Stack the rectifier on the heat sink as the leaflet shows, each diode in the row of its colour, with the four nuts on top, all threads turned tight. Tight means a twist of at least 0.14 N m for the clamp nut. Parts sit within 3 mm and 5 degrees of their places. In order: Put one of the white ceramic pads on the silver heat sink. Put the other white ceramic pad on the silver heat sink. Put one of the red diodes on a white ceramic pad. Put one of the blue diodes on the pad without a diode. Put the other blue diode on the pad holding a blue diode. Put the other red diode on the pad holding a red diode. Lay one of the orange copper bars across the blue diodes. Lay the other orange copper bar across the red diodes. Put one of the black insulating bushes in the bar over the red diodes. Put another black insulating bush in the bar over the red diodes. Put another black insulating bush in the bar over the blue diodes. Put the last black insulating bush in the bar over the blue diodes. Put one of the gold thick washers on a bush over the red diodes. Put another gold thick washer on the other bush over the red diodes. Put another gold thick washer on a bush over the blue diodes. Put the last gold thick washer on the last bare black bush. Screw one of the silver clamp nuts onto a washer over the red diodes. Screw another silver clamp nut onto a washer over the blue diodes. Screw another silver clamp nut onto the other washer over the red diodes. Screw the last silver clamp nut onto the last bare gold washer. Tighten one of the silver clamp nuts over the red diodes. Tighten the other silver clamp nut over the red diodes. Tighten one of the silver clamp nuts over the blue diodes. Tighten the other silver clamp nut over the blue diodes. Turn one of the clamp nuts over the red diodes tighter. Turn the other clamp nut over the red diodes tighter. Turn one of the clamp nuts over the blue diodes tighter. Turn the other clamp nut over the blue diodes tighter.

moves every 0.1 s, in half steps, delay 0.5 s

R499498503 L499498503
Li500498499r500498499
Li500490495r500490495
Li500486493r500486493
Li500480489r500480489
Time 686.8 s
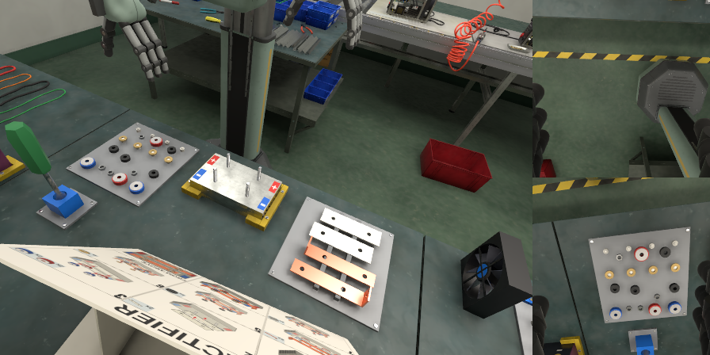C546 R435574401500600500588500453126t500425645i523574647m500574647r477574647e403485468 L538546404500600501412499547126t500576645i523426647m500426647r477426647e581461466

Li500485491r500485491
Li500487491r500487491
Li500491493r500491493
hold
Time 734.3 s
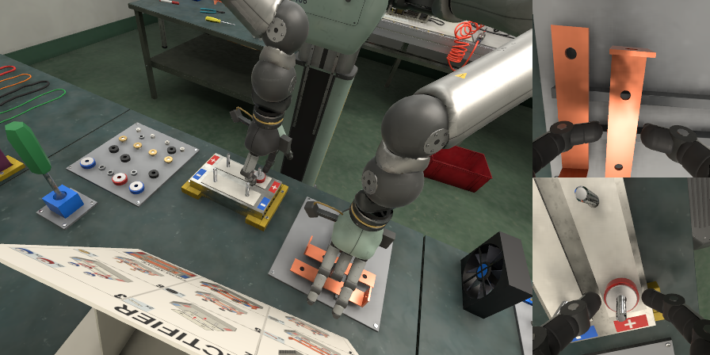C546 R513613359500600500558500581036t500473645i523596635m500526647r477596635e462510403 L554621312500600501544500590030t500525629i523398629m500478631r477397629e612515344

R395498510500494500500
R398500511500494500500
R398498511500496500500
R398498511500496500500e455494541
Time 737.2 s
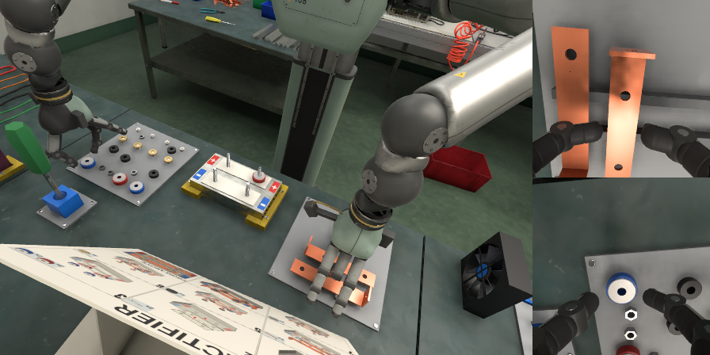C546 R409619367500600500543500590039t500471645i523602629m500527647r477602629e424517434 L553620312500600500544500590030t500525629i523398629m500478631r477397629e612515344

R501508502
R501508502
R501506502
hold
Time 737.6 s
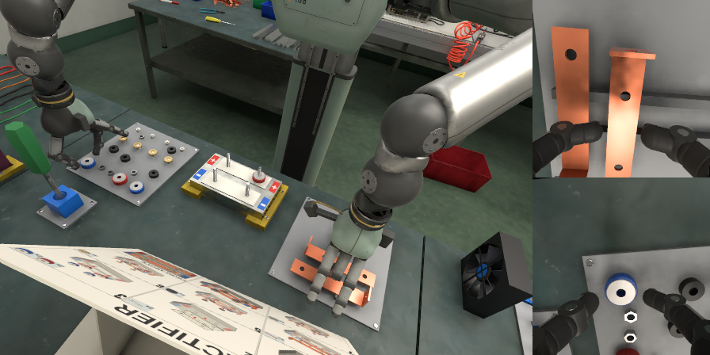C546 R410620367500600500543500590039t500471645i523602629m500527647r477602629e424518434 L553620312500600500544500590030t500525629i523398629m500478631r477397629e612515344

hold
R503498503t500502500m500498500
Rt500506500m500494500
hold
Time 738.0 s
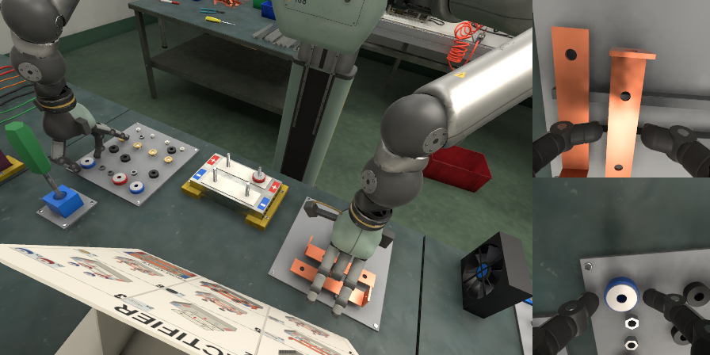C546 R410623367500600500543500590039t500471645i523602629m500527647r477602629e424519433 L553620312500600500544500590030t500525629i523398629m500478631r477397629e612515344

Rt500506500m500494500
Rt500506500m500495500
Rt500504499i500499501m500494498r500499501
Rt500507497i500495505m500487495r500495505
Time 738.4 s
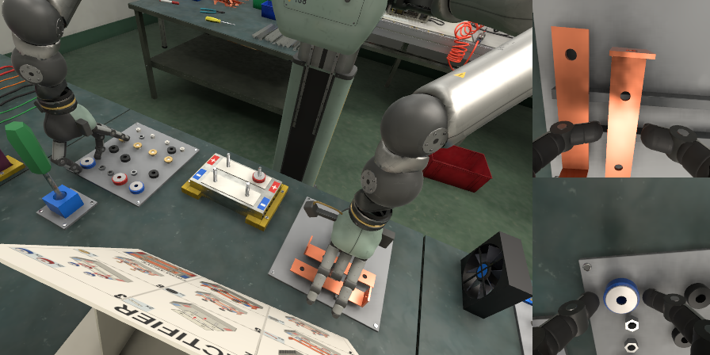C546 R410623367500600500543500590037t500472645i523602629m500526647r477602629e424519433 L553620312500600500544500590030t500525629i523398629m500478631r477397629e612515344

Rt500510496i500494505m500482493r500494505
Ri500494505r500494505
R501498502t500511496i500494505r500494505
Ri500494505r500494505
Ri500493505r500493505
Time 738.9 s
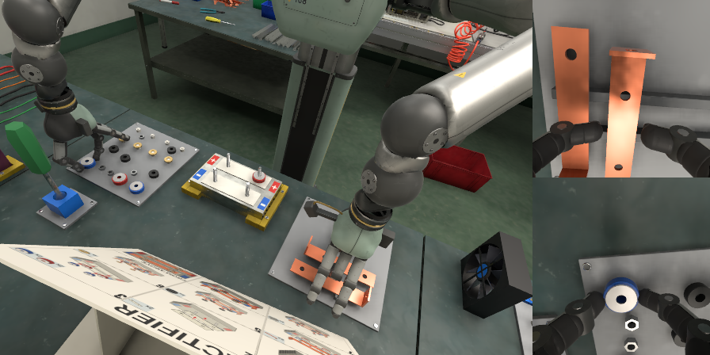C546 R410623367500600500543500590028t500477645i523602629m500522647r477602629e424519433 L553620312500600500544500590030t500525629i523398629m500478631r477397629e612515344

hold
hold
Ri500497502m500483494r500497502
Ri500496502r500496502
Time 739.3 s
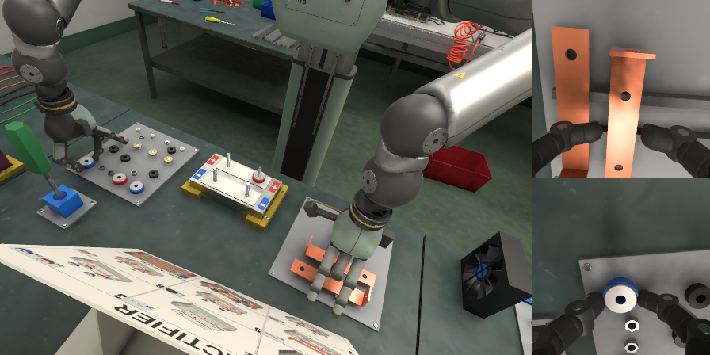C546 R410623367500600500543500590026t500477645i523595635m500521646r477595635e424519433 L553620312500600500544500590030t500525629i523398629m500478631r477397629e612515344

R503496503
hold
R503498501i500496502r500496502
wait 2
R501484502i500497501r500497501
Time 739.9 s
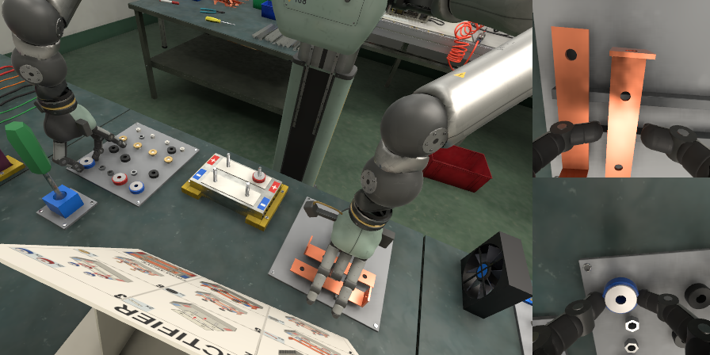C546 R410623367500600500543500590026t500477645i523587641m500521646r477587641e424519433 L553620312500600500544500590030t500525629i523398629m500478631r477397629e612515344

R503468503
R510446502i500497501r500497501
R518428501
R538420497500502500500
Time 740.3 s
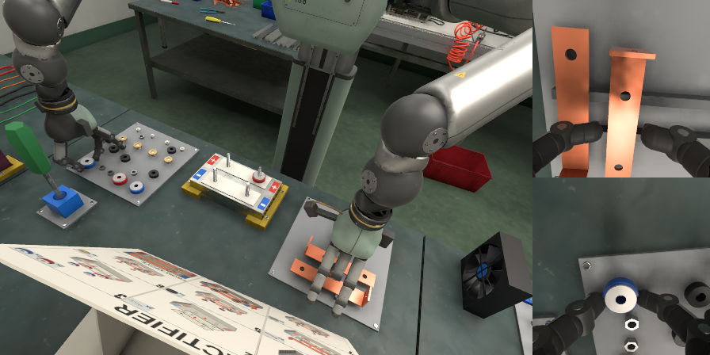C546 R410623367500600500543500590026t500477645i523582643m500521646r477582643e424519433 L553620312500600500544500590030t500525629i523398629m500478631r477397629e612515344

R560426492
R582452489500504500500
R597480487502506499500
R601494487502508499500e523490468
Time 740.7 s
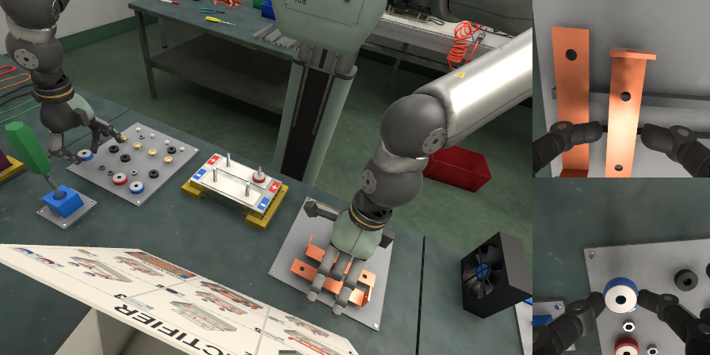C546 R411615366500600500543500590026t500477645i523579644m500521646r477579644e424516435 L553620312500600501544500590030t500525629i523398629m500478631r477397629e612515344

R603498486500508500500e530480463
R605498486500508500500e533486460
R604498488500508500500e533498460
R606498487499506498500e536506456
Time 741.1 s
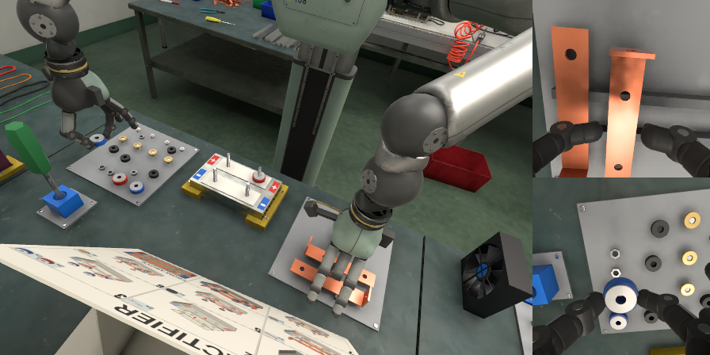C546 R426602364500600500546500589026t500477645i523579645m500521646r477579645e424508436 L554620312500600500544500590030t500525629i523398629m500478631r477397629e612515344

R601498487499506498500e539506455
R603498486500506500500e548494454
R603498486500508500500e556486452
R595498488500508500500e555494455
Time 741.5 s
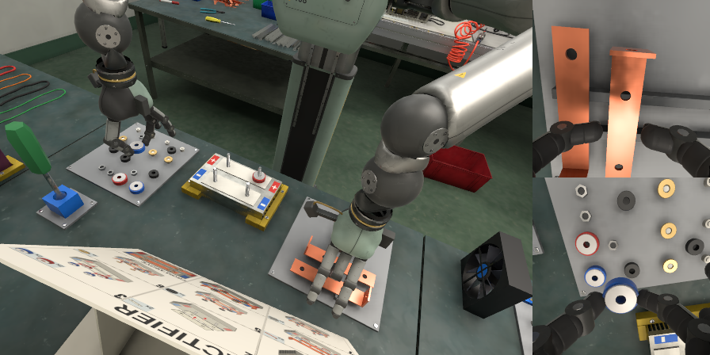C546 R445602361500600500550500586026t500477645i523579645m500521646r477579645e430505429 L553620312500600501544500590030t500525629i523398629m500478631r477397629e612515344

R584500488499506498500e547502462
R560502494e534508472
R536502498
R513500501
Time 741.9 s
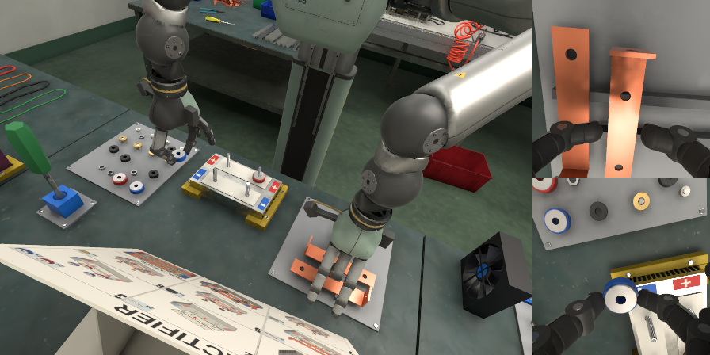C546 R471602357500600500555500583026t500477645i523579645m500521646r477579645e438505420 L553621312500600501544500590030t500525629i523398629m500478631r477397629e612515344

hold
R499498503
hold
hold
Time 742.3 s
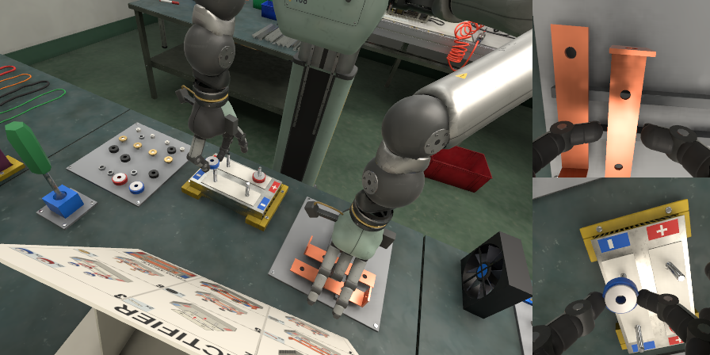C546 R488602355500600500559500581026t500477645i523579645m500521646r477579645e448504412 L554621312500600501544500590030t500525629i523398629m500478631r477397629e612515344

hold
R497498503
hold
R497500503
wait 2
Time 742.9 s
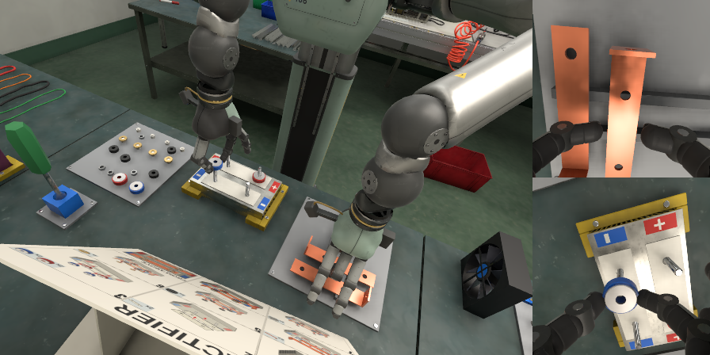C546 R489603354500600500558500581026t500477645i523579645m500521646r477579645e449504411 L554621312500600501544500590030t500525629i523398629m500478631r477397629e612515344

hold
hold
R502504504
R502508504
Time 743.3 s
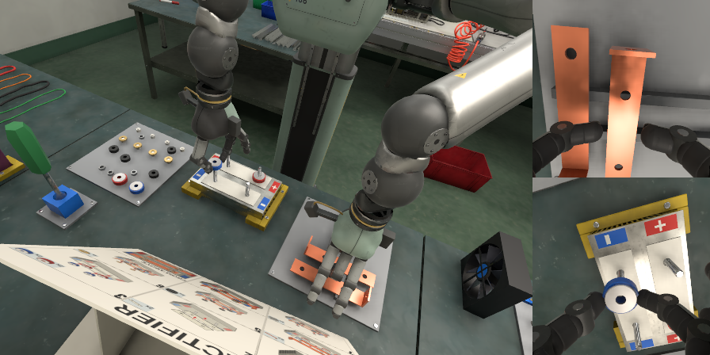C546 R488603354500600500558500581026t500477645i523579645m500521646r477579645e449504412 L554621312500600501544500590030t500525629i523398629m500478631r477397629e612515344

R499508503
R499508503
R500510504
R500510504
R499508503
R499508503
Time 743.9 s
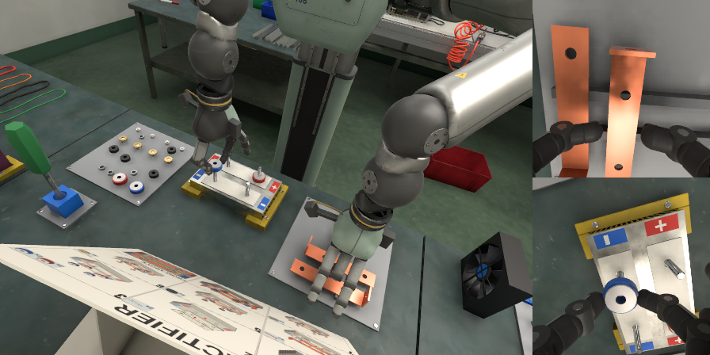C546 R489604355500600500558500581026t500477645i523579645m500521646r477579645e449505411 L554621312500600501544500590030t500525629i523398629m500478631r477397629e612515344

R499508503
R499508503
R501510502
R501510502
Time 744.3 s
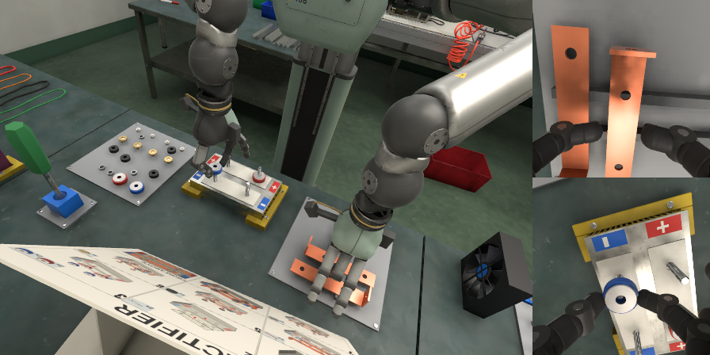C546 R488606355501600500558500581026t500477645i523579645m500521646r477579645e449506411 L554621312500600501544500590030t500525629i523398629m500478631r477397629e612515344

R499508503
R499508503
R500508504
R502508504
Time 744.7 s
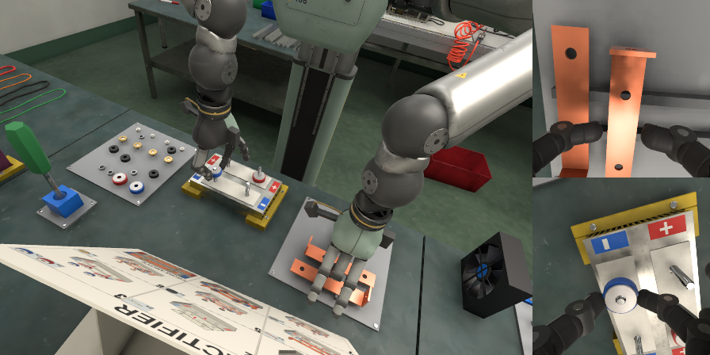C546 R488609354500600500558500581026t500477645i523579645m500521646r477579645e449508411 L554621312500600501544500590030t500525629i523398629m500478631r477397629e612515344

R499508503
R499508503
R499508503
R499506503
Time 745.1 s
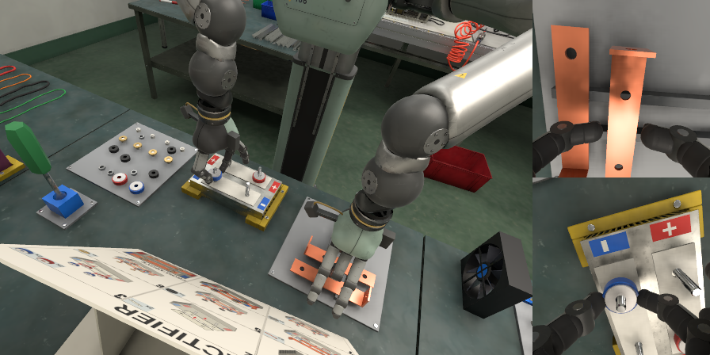C546 R488611354500600500558500581026t500477645i523579645m500521646r477579645e449509410 L554621312500600501544500590030t500525629i523398629m500478631r477397629e612515344

hold
hold
hold
Rt500505499m500491498
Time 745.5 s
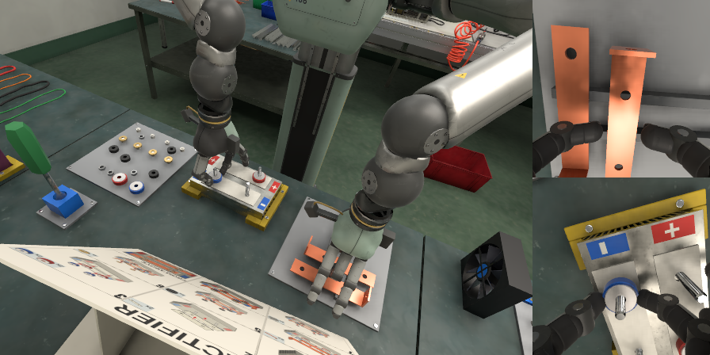C546 R488614355500600500558500581026t500477645i523579645m500521646r477579645e449511410 L554621312500600501544500590030t500525629i523398629m500478631r477397629e612515344

Rt500499500m500499500
Rm500501500
hold
Rt500500499m500501500
Rt500499500m500501500
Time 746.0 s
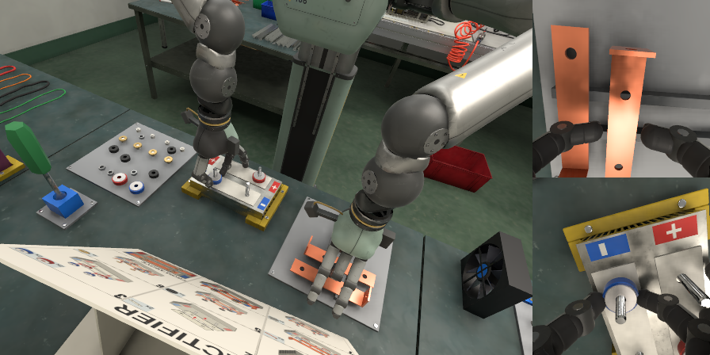C546 R488614355500600500558500581026t500477645i523579645m500521646r477579645e449511410 L554621312500600501544500590030t500525629i523398629m500478631r477397629e612515344

Rt500497500m500503500
hold
Ri500506497r500506497
Ri500513493r500513493
R501496502i500514492r500514492
R501488502i500513491r500513491
R499474503i500512491r500512491
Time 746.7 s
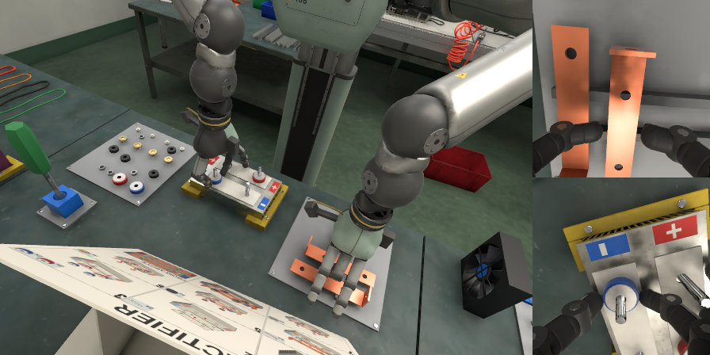C546 R488614355500600500558500581032t500474645i523579645m500524647r477579645e449511410 L554621312500600501544500590030t500525629i523398629m500478631r477397629e612515344

R499456503
R484450503500504500500t500498500m500502500
R456452499500510500500i500503497r500503497
R427468497500518500500i500502498r500502498
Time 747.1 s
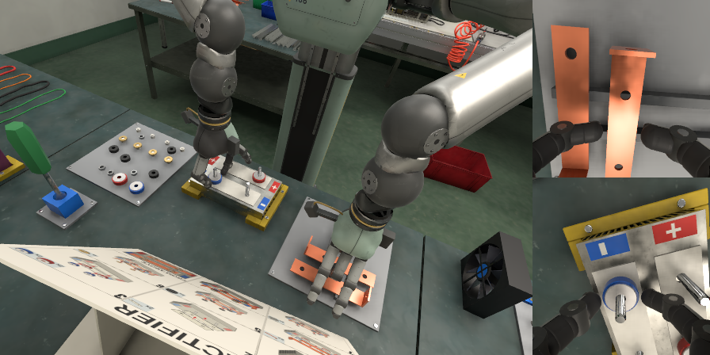C546 R488614355500600500558500581035t500473645i523589639m500526647r477589639e449511410 L554621312500600501544500590030t500525629i523398629m500478631r477397629e612515344

R408486494500524500500
R400500495500526500500
R395502495500528500500e476504519
R400510495500526500500
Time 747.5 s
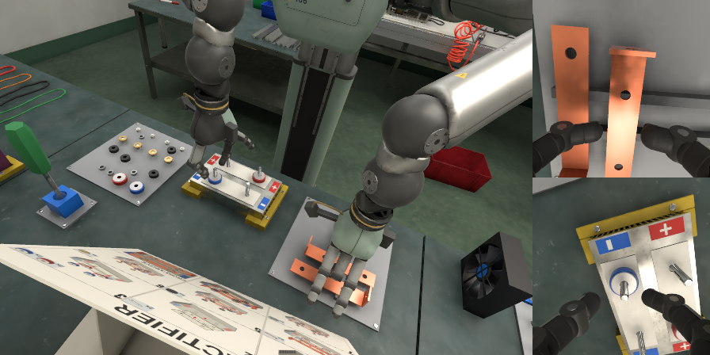C546 R487606354500600500559500580036t500473645i523600631m500526647r477600631e448507411 L554621312500600501544500590030t500525629i523398629m500478631r477397629e612515344

R406524494501522502500
R422544496501516502500
R446562497
R471560499
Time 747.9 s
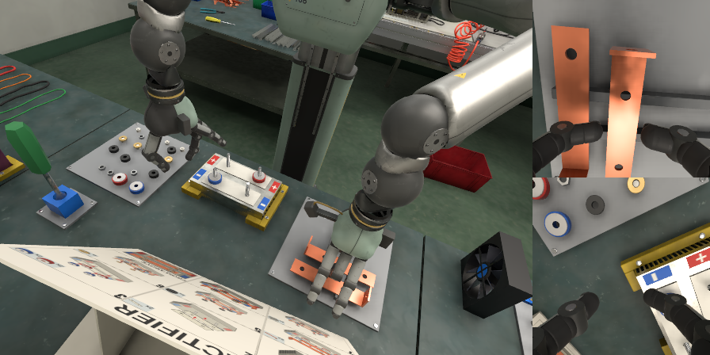C546 R465602353501600500574500567039t500471645i523602629m500527647r477602629e441506417 L554621312500600501544500590030t500525629i523398629m500478631r477397629e612515344

R483546501
R492522501
hold
hold
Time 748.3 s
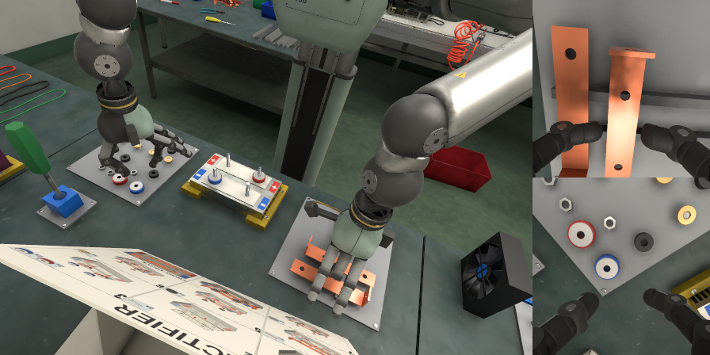C546 R448608351500600501583499556039t500471645i523602629m500527647r477602629e437510420 L554620312500600500544500590030t500525629i523398629m500478631r477397629e612515344

hold
hold
hold
hold
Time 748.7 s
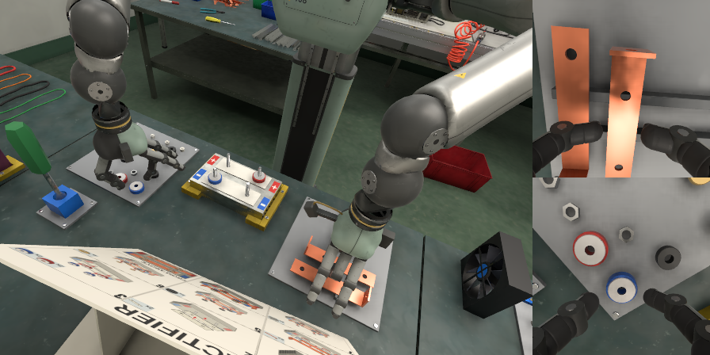C546 R443618351500600501583500556039t500471645i523602629m500527647r477602629e437516419 L554621312500600501544500590030t500525629i523398629m500478631r477397629e612515344

hold
R503498501
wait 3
R500500504
R500504504
R502508504
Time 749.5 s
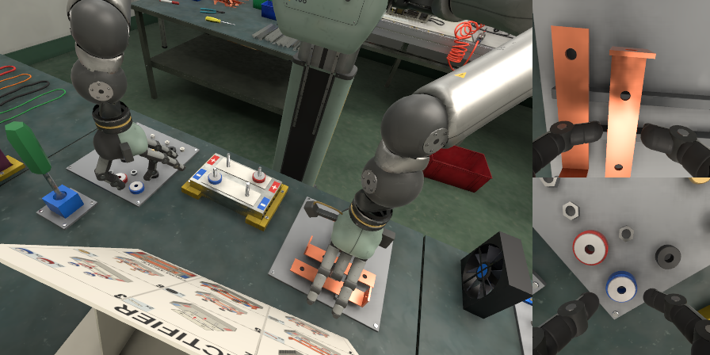C546 R443618350500600500583500556039t500471645i523602629m500527647r477602629e437516419 L554620312500600500544500590030t500525629i523398629m500478631r477397629e612515344

R501508502
R501508502
R502508504
R500508504
R499508503
R499508503
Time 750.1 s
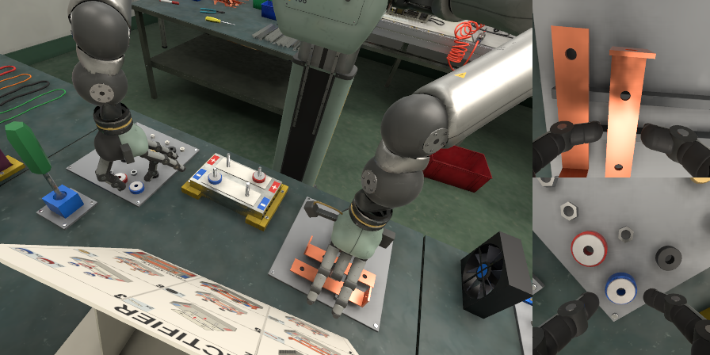C546 R444619351500600500583500556039t500471645i523602629m500527647r477602629e437517419 L554620312500600500544500590030t500525629i523398629m500478631r477397629e612515344

R501506502
R501504502
hold
hold
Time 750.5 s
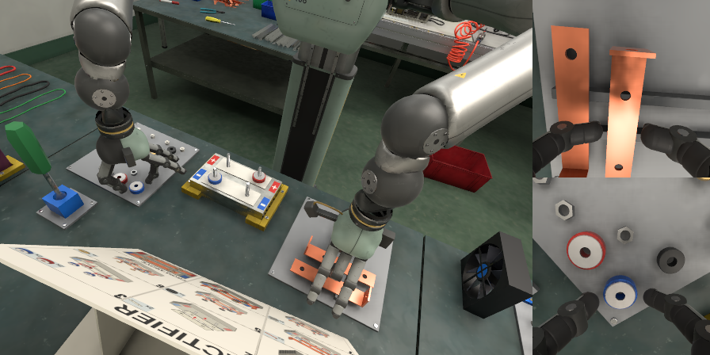C546 R444621351500600500583500556039t500471645i523602629m500527647r477602629e437518418 L554621312500600501544500590030t500525629i523398629m500478631r477397629e612515344

Rt500501500m500498500
Rt500505500m500495500
hold
Rt500505500m500495500
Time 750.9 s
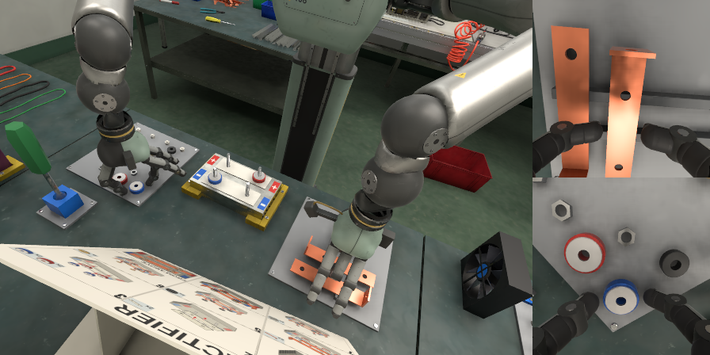C546 R443623351500600500583500556039t500471645i523602629m500527647r477602629e437519418 L554621312500600501544500590030t500525629i523398629m500478631r477397629e612515344

Rt500505500m500495500
Rt500501500m500498500
Rt500504499i500500501m500492498r500500501
Rt500507497i500497503m500486495r500497503
Rt500508497i500494505m500485495r500494505
Rt500505498i500494505m500492497r500494505
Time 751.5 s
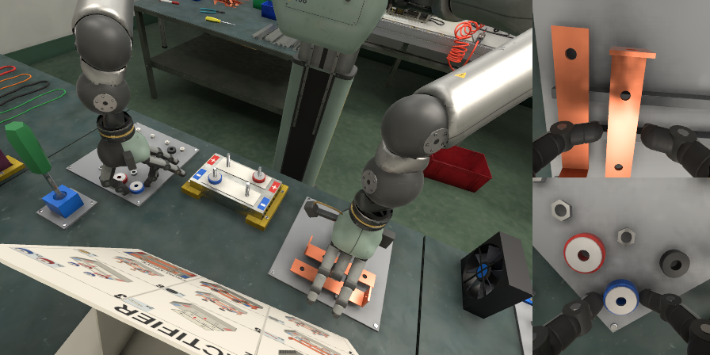C546 R444623351500600500583500556030t500476645i523602629m500523647r477602629e437519418 L554620312500600501544500590030t500525629i523398629m500478631r477397629e612515344

Rt500504499i500494505m500494498r500494505
Ri500494505r500494505
Ri500493505r500493505
R501496502
R501486502
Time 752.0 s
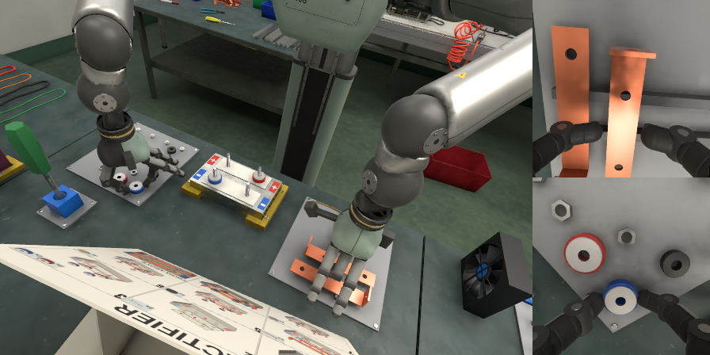C546 R443623351500600500583500556027t500476644i523600632m500521646r477600632e437519418 L554621312500600501544500590030t500525629i523398629m500478631r477397629e612515344

R502472504i500497502r500497502
R506450504
R516432502
R532422499e512456497
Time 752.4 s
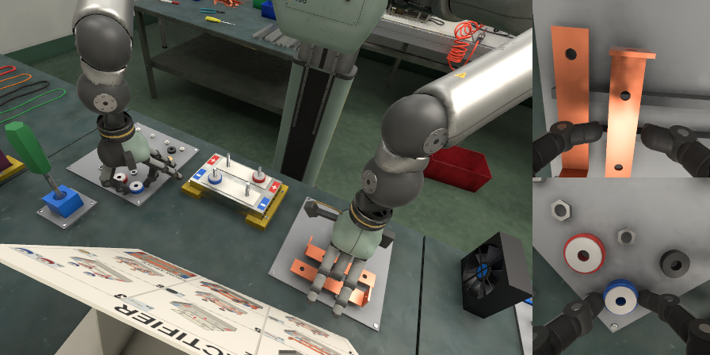C546 R444623351500600500583500556028t500476644i523593637m500521646r477593637e437519418 L554620312500600501544500590030t500525629i523398629m500478631r477397629e612515344

R552426499i500499500m500493498r500499500e517454495
R573448497t500506498i500498501m500491497r500498501
R590478496t500507498i500497502m500490497r500497502
R598494495t500508498i500495503m500488496r500495503
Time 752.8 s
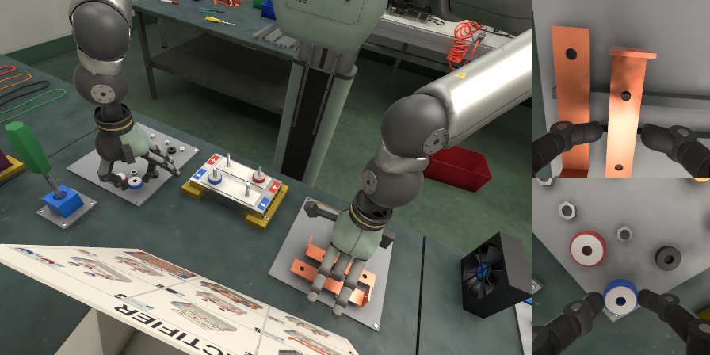C546 R444618351500600500583500556028t500476644i523588640m500521646r477588640e437516419 L553621312500600501544500590030t500525629i523398629m500478631r477397629e612515344

R602498493t500509498m500486496
R600498494t500505499m500492498r500498501e549494466
R601498496t500503499i500499500m500494498e557484465
R599496497i500501499r500501499e556490467
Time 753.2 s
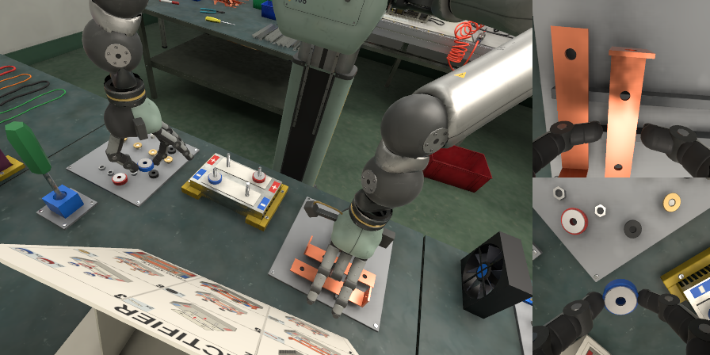C546 R453604350500600500583500556028t500476644i523587641m500521646r477587641e439506418 L554620312500600501544500590030t500525629i523398629m500478631r477397629e612515344

R598498495499500498500
R589500494t500504499
R575500496
R555502501
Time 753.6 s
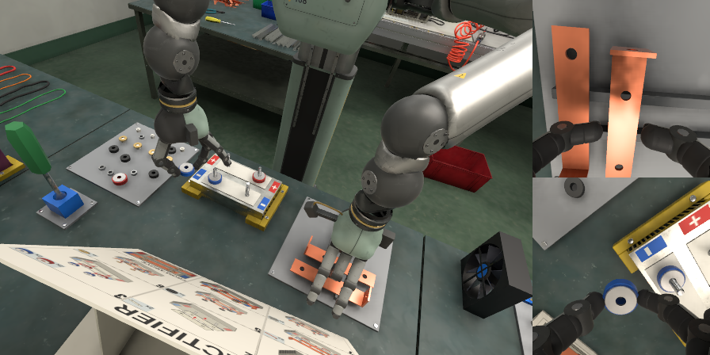C546 R477602348500600500583500556027t500476645i523582644m500521646r477582643e448506412 L554621312500600501544500590030t500525629i523398629m500478631r477397629e612515344

R533502501
R514500503
hold
hold
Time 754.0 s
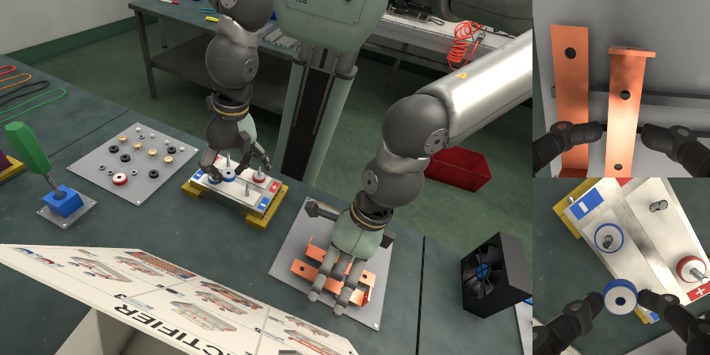C546 R498602346500600500583500556028t500476645i523583643m500521646r477583643e460505405 L554621312500600501544500590030t500525629i523398629m500478631r477397629e612515344

hold
hold
hold
hold
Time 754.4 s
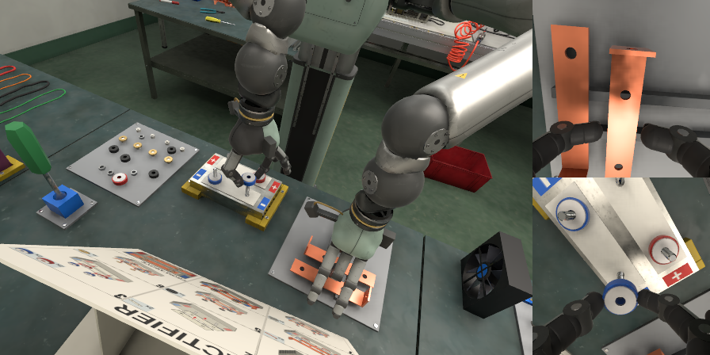C546 R507603346500600500583500556028t500476645i523583643m500521646r477583643e465506402 L554621312500600501544500590030t500525629i523398629m500478631r477397629e612515344

R496498502i500501499r500501499
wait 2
R500498504
hold
R502500504
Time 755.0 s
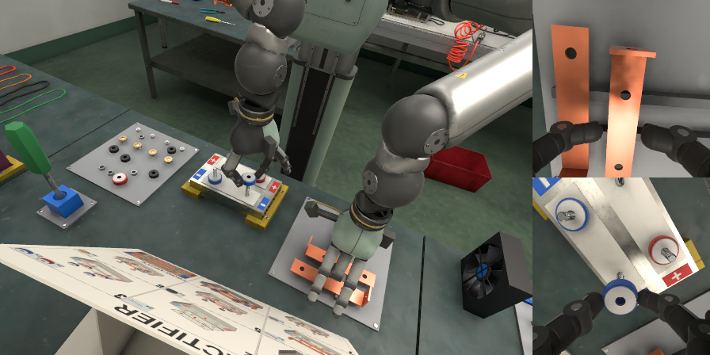C546 R507603346501600500583499556028t500476645i523583643m500521646r477583643e465506402 L554621312500600501544500590030t500525629i523398629m500478631r477397629e612515344

R501504502
R501506502
R502508504
R500510504
R500508504
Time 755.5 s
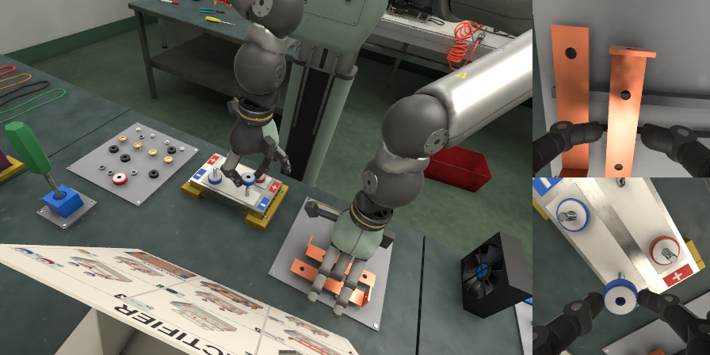C546 R507603346501600500583500556028t500476645i523584642m500521646r477584642e465506402 L554621312500600501544500590030t500525629i523398629m500478631r477397629e612515344

R499508503
R499508503
R499508503
R499508503
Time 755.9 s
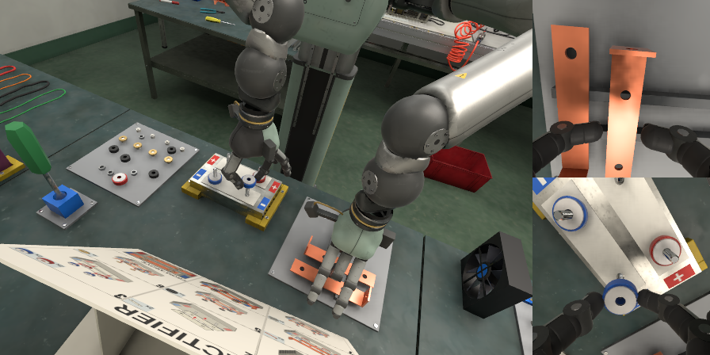C546 R507605346500600500583500556028t500476645i523584642m500521646r477584642e465508402 L554621312500600501544500590030t500525629i523398629m500478631r477397629e612515344

R500508504
R500508504
R499510503
R499510503
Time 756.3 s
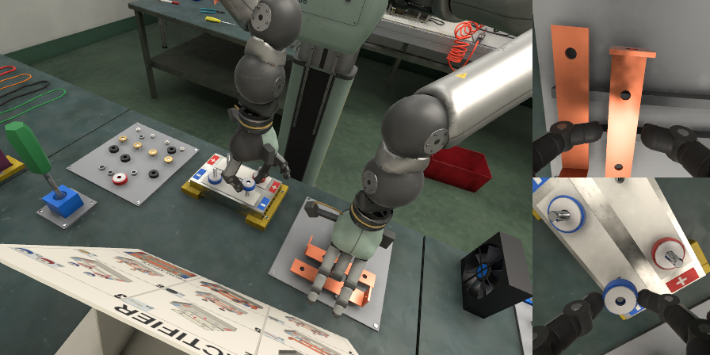C546 R507607346501600500583499556028t500476645i523584642m500521646r477584642e465509402 L554621312500600501544500590030t500525629i523398629m500478631r477397629e612515344

R499508503
R499508503
R499508503
R499508503
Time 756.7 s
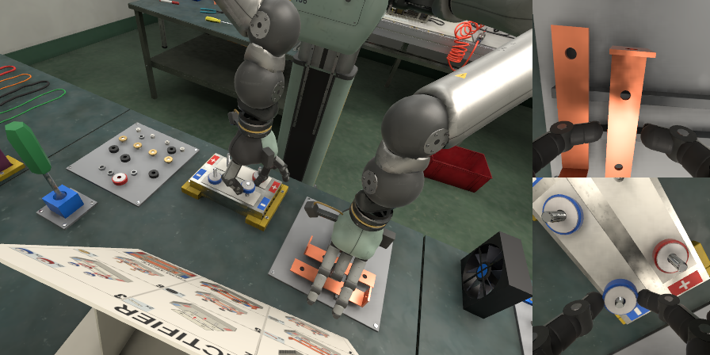C546 R507610346501600500583499556028t500476645i523584642m500521646r477584642e465510401 L554621312500600501544500590030t500525629i523398629m500478631r477397629e612515344

R500508504
R500508504
R499504503
hold
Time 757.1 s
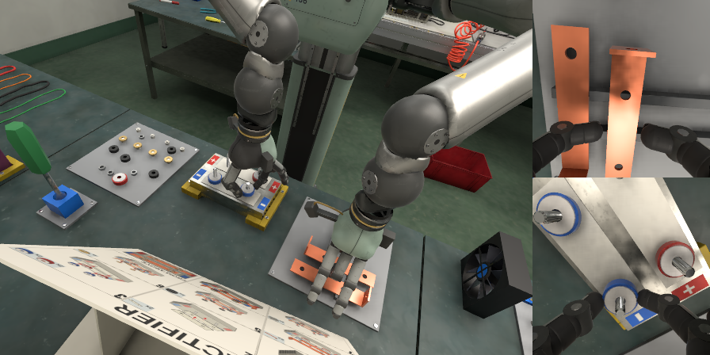C546 R507612346500600500583500556028t500476645i523584642m500521646r477584642e466512401 L554621312500600501544500590030t500525629i523398629m500478631r477397629e612515344

hold
Rm500496499
Rt500501500m500499500
Rt500499500m500501500
